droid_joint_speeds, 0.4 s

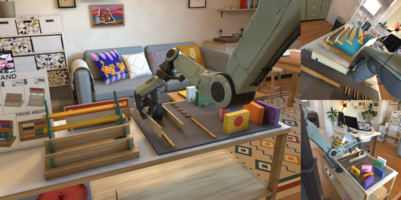R joints 56 25 77 41 -95 -78, 501 -371 71, 7 4 -100, 88 47 8, 0, tips 19 46 148, 22 66 150, 8 54 76, -13 50 69. Torso joints 674. Base. Camera 277 491 469, 21 -91 -35, -98 -22 -4

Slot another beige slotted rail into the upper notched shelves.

[0.00, 0.01, 0.09, 0.01, -0.08, 0.07, 1.00, 0.000, 0.000, 0.000, 0.000, 0.000, 0.000, 0.000, 0.000, 0.000, 0.000, 0.005, -0.001, 0.000, 0.000, 0.000, 0.000]
